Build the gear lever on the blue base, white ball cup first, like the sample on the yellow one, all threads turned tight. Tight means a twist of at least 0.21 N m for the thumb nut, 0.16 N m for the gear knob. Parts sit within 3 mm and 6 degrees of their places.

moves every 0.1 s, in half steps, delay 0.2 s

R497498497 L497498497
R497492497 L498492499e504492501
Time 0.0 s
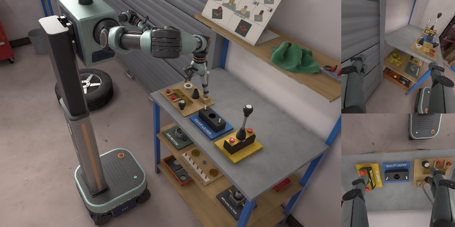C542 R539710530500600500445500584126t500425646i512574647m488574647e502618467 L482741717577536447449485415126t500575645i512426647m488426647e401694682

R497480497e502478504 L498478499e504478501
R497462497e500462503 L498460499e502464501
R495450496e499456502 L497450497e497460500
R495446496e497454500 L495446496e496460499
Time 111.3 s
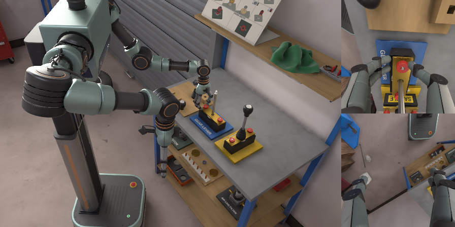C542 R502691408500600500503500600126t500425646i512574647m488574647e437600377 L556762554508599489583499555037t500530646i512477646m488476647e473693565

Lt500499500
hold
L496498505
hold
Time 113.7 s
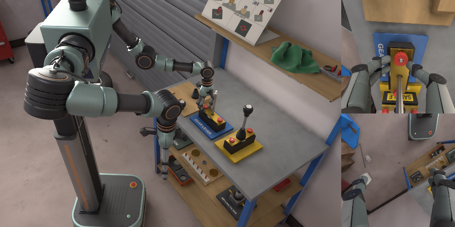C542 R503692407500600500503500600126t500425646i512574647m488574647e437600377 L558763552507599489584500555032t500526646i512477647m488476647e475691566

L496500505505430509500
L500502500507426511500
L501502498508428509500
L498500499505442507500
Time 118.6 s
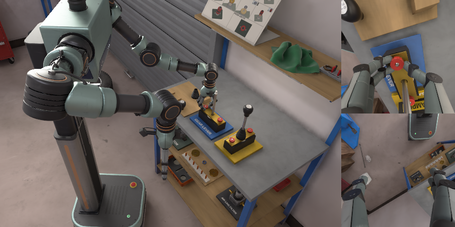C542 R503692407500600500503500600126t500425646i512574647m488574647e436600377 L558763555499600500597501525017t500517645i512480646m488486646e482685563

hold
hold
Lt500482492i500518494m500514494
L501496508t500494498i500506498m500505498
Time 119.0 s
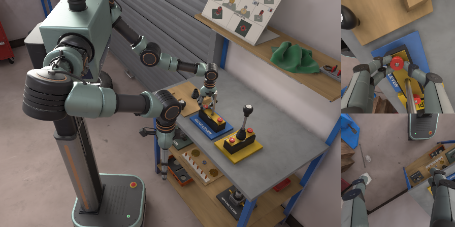C542 R502692407500600500503500600126t500425646i512574647m488574647e437600377 L558763555499600500599501511017t500517644i512480646m488486646e482685563

Lt500501500i500499500m500499500
L502494507500496497500t500502500i500498500m500498500
L501496508501480498500t500503500i500497500m500497500
L499496507500460500500t500503500i500498500
L499498507500442500500m500498500
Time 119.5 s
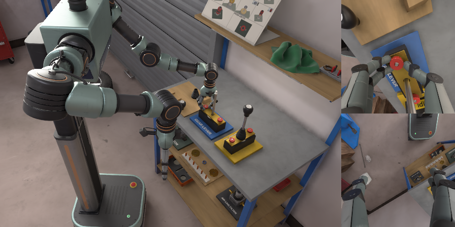C542 R503692407500600500503500600126t500425646i512574647m488574647e437600377 L559763555500600500599500514022t500519645i512477647m488483646e481686563

L498498506500430500500
L497498503501426498500i500501500m500500499
L499500502500428497500i500502500
L499500502498442499500m500502499
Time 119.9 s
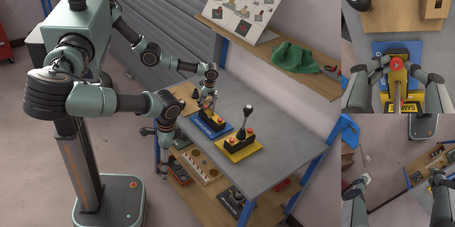C542 R503692407500600500503500600126t500425646i512574647m488574647e436600377 L559763556499600500584500554027t500522645i512476646m488479647e482685563

L497500503500458500500
L499500502500478500500m500501500
L499500502500492500500
L499500502
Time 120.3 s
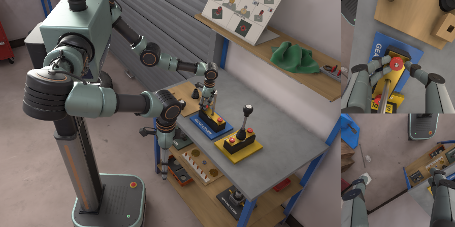C542 R503692407500600500503500600126t500425646i512574647m488574647e436600377 L559763556500600500560500580026t500522645i512478646m488480646e482686563

hold
Lt500497501i500499501m500502501
Lm500503501
Lt500496501m500504501
Lt500495500m500499500
Lt500499500i500501500m500501500
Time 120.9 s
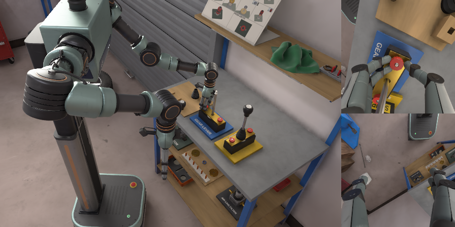C542 R503692407500600500503500600126t500425646i512574647m488574647e436600377 L559763556500600500557500582024t500520646i512478647m488481647e482685563

Lt500489496i500509497m500509497
Lt500480491i500518494m500517494
Lt500473486i500523491m500523490
L497500500500504500500m500521491
L497500500500520500500i500522492
L496500502500538500500
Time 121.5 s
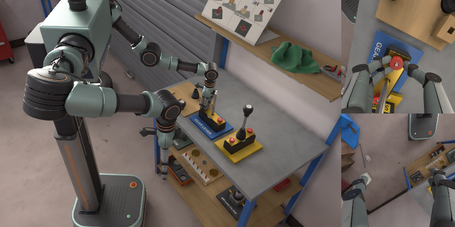C542 R503692407500600500503500600126t500425646i512574647m488574647e436600377 L559763556500600500557500582018t500517645i512479646m488483646e482685563

L496500502498546499500m500519492
L496500502500548500500
L496500505500548500500m500516493
L496500505500546500500
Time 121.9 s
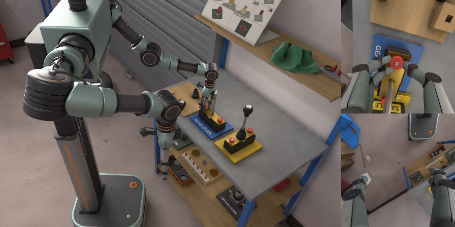C542 R503692407500600500503500600126t500425646i512574647m488574647e436600377 L559763555500600500571500571017t500516645i512479646m488486646e482685563

L498500506500530500500
L496500507i500524491
L496500507501504498500
hold
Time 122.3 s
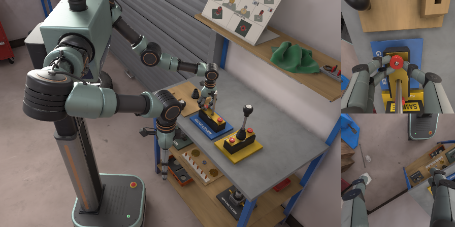C542 R503692407500600500503500600126t500425646i512574647m488574647e436600377 L559763555499600500590501544016t500516645i512478646m488487645e482685563

hold
L496498507t500481491i500518494m500511496
Lt500493498i500507499m500504499
L496496507t500501500i500499500m500499500
L495492509t500502500i500498500m500498500
L493476512500500500500t500503499i500497499m500497499
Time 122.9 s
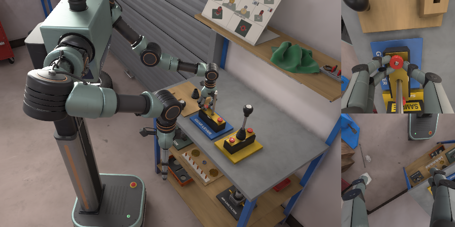C542 R503692407500600500503500600126t500425646i512574647m488574647e436600377 L559763555500600500590500543017t500516645i512478646m488487646e482685563

L489460520498492499500t500503499i500496499m500497499
L479468532497466497500t500514500i500489500m500486499
L467486540494438495500t500519501i500484501m500479501
L463498545494412495500i500488501m500481501
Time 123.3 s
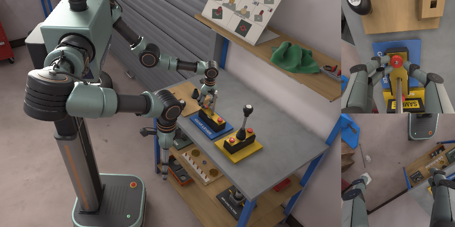C542 R503692407500600500503500600126t500425646i512574647m488574647e436600377 L559760556499600500590500543023t500519645i512476646m488483646e479688563

L465502546495400493500i500494500
L467502543497392495500t500504500
L470504540498390496500
L474504538500392500500
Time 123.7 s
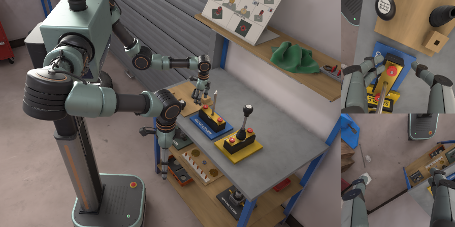C542 R503692407500600500503500600126t500425646i512574647m488574647e436600377 L552758565505600497551500586058t500537645i512461647m488464647e469695569

L474506538499392504500
L475506537495394509500
L477506538491396514500
L478506539487396515500
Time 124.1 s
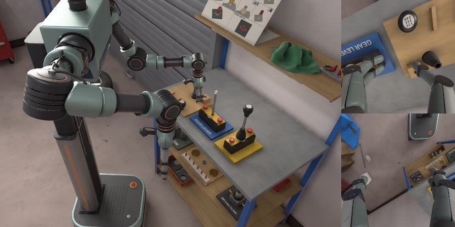C542 R503692407500600500503500600126t500425646i512574647m488574647e436600377 L546759573506600502474500596060t500539645i512462647m488462646e463699574

L481504539482398516500
L481504536474406512500
L481504539471410510500
L480506538467414506500
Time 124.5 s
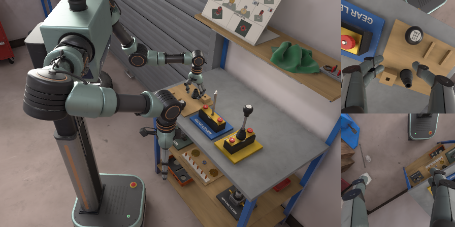C542 R503692407500600500503500600126t500425646i512574647m488574647e436600377 L542761580496600493415500552060t500539645i512462647m488462646e464697582

L482506537463414501500
L482506534463420495500
L482506534464424491500
L482506532464428484500
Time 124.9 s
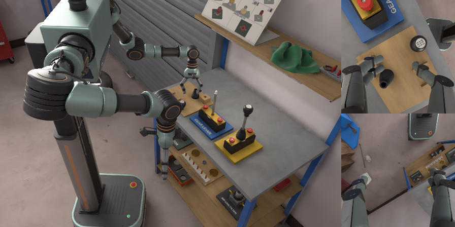C542 R503692407500600500503500600126t500425646i512574647m488574647e436600377 L539762588504595469400501490060t500539645i512462647m488462646e457696597

L480506530467430481500
L482506529471434476500
L483506527473436473500
L482508529476438470500
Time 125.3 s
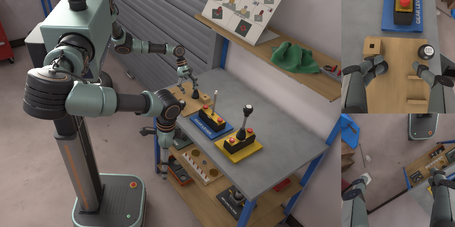C542 R503692407500600500503500600126t500425646i512574647m488574647e436600377 L536763594533583456420500440060t500539645i512462647m488462646e439696610

L483508530481442469500
L485510534486450473500
L489512535492462478500
L508522525497478487500
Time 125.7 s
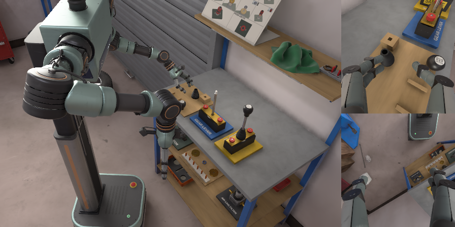C542 R502692407500600500503500600126t500425646i512574647m488574647e437600377 L533765601567566465454500411060t500539645i512462647m488462646e421694614

L525528507
L524518499
L508506499
hold
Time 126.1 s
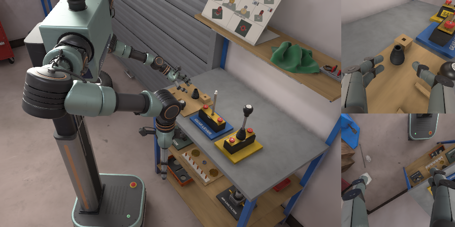C542 R502692407500600500503500600126t500425646i512574647m488574647e437599377 L535769606578558476471500404060t500539645i512462647m488462646e420697610

hold
hold
hold
hold
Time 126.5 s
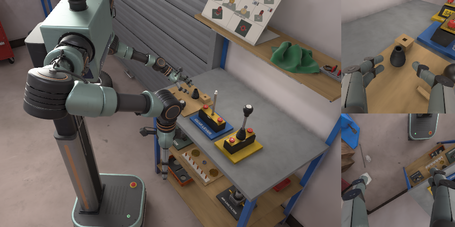C542 R503692407500600500503500600126t500425646i512574647m488574647e437600377 L536770605578558476471500404060t500539645i512462647m488462646e422697609

L497498503
L496498502
hold
hold
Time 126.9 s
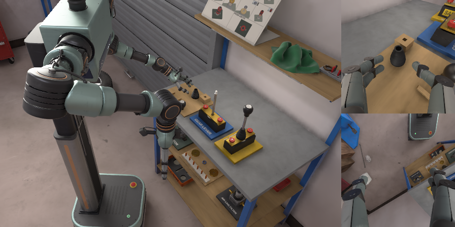C542 R502692407500600500503500600126t500425646i512574647m488574647e437600377 L536770605578558476471500404060t500539645i512462647m488462646e421697609

L515512494
L532524490498500499500
L539526488
L532522490
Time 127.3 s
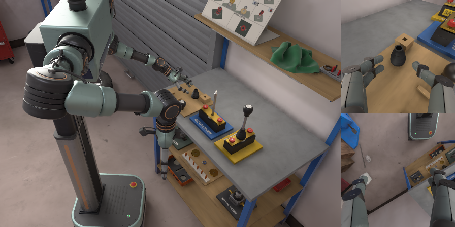C542 R502692407500600500503500600126t500425646i512574647m488574647e437600377 L537771605578558476471500404060t500539645i512462647m488462646e423698608

L528518492
L521516494
L511508496
hold
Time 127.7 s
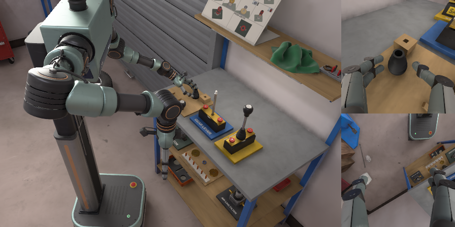C542 R503692407500600500503500600126t500425646i512574647m488574647e437600377 L544776603578557476471500404060t500539645i512462647m488462646e432700603

hold
hold
Lt500495500i500505500m500505500
hold
Lt500495500i500505500m500505500
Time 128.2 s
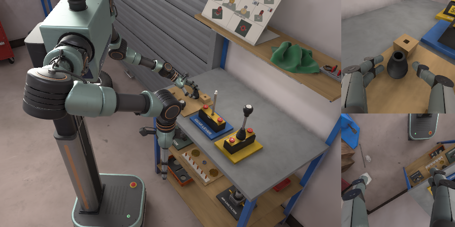C542 R503692407500600500503500600126t500425646i512574647m488574647e437600377 L546777602578557476471500404060t500539645i512462647m488462646e435701601

Lt500495500i500505500m500505500
Lt500495500i500505500m500505500
Lt500495500i500505500m500505500
Lt500495500i500505500m500505500
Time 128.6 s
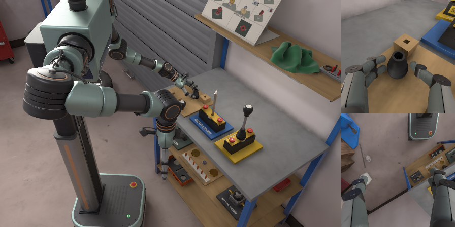C542 R503692407500600500503500600126t500425646i512574647m488574647e437600377 L546777602578557476471500404048t500533646i512467647m488468647e435701601

Lt500495500i500505500m500505500
Lt500498500i500505500m500501500
Lt500501500i500505500
Lt500501500i500505500
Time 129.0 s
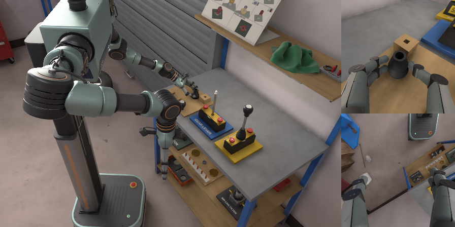C542 R503692407500600500503500600126t500425646i512574647m488574647e437600377 L546777602578557476471500404040t500529646i512472647m488471647e435701601

Li500505500
Li500505500
Lt500498500i500501500
Lt500494498i500502499m500503499
Lt500491498i500504498m500506499
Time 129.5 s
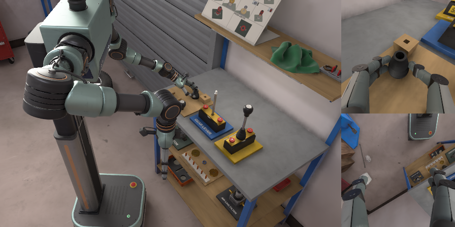C542 R503692407500600500503500600126t500425646i512574647m488574647e437600377 L546777602578557476471500404038t500530646i512478647m488471647e435701601

L498484499t500491498i500506498m500507499
L500456497i500507498
L503430487t500492498
L509418466500502500500t500491498i500507498m500507498
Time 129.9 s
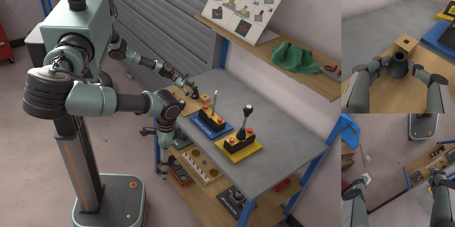C542 R503692407500600500503500600126t500425646i512574647m488574647e437600377 L546777602578557476471500404036t500528645i512478647m488472646e434701602

L515412447500506500500i500508498m500508498
L519408438498508499500t500489497
L519406436498508499500i500509498m500509498
L520404434500510500500
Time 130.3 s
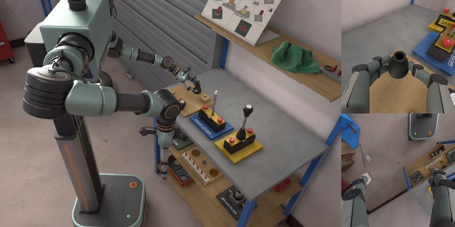C542 R502692407500600500503500600126t500425646i512574647m488574647e437600377 L548760596578558475469500405035t500528645i512478646m488473647e428700605

L519404436500512500500
L521404437498512499500
L519406436498512499500
L520404434500512500500
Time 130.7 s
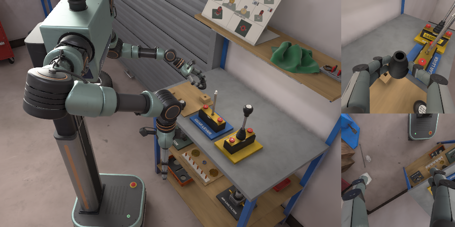C542 R503692407500600500503500600126t500425646i512574647m488574647e437600377 L553741582576558469462500407035t500528645i512479647m488473647e429700603

L522410432500512500500
L524412424498512499500
L524440417500512500500
L529470408500510500500
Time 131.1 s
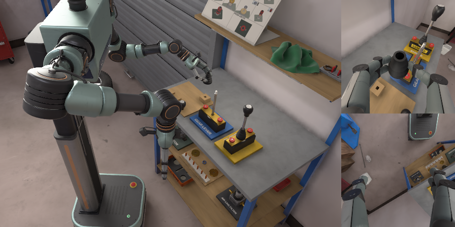C542 R502692407500600500503500600126t500425646i512574647m488574647e437600377 L557721567573557463455501411035t500528645i512479647m488473647e437702597

L527498411499508502500
L520516431498506499500
L510518459498504499500
L501508486
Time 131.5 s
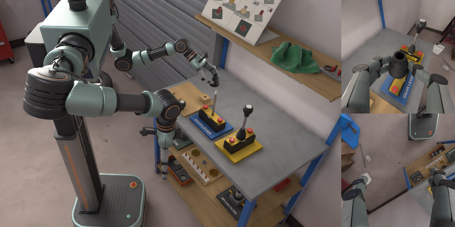C542 R503692407500600500503500600126t500425646i512574647m488574647e437600377 L563714549570557458449500414035t500528645i512479647m488473647e446705578

hold
L498498506500500500500
hold
L499502504502500501500
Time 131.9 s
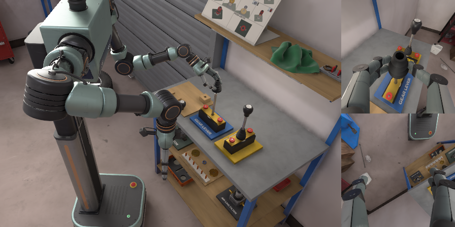C542 R503692407500600500503500600126t500425646i512574647m488574647e436600377 L565716543570557456447500415035t500528645i512479647m488473647e447705572

L501508506
L499512507503500503500
L498510506
L499508504
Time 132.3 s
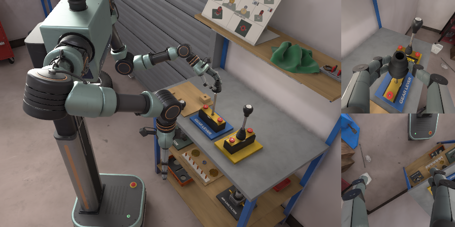C542 R503692407500600500503500600126t500425646i512574647m488574647e437600377 L565717543569558457447500415035t500528645i512479647m488473647e448704572

L497512503
L497522503
L496534502
L499544502
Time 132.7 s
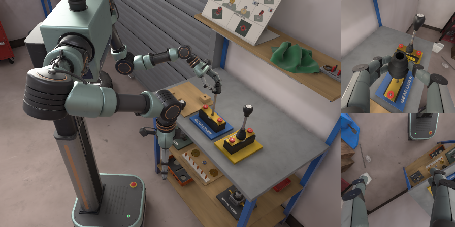C542 R503692407500600500503500600126t500425646i512574647m488574647e436600377 L565719544569559457447501415035t500528645i512479647m488473647e448704572

L499554502
L497562503
L496572502
L496582502
